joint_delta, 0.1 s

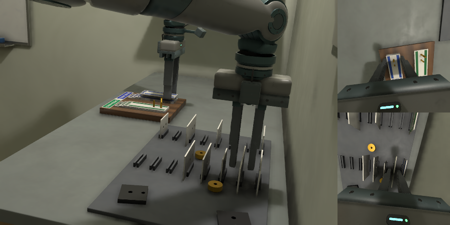R joints 90 60 -101 72 -87 79 -43, 650 -561 51, 0 0 -100, 82 -58 0, 22. L joints 90 2 -103 65 -84 78 -153, 688 -53 48, 0 0 -100, -57 -82 0, 50. Torso joints 784. Base. Camera 292 -1109 338, 33 89 -30, 94 -33 6

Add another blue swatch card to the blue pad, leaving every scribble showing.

R499500500500500499500500 L494499497498496495499494 B500500500
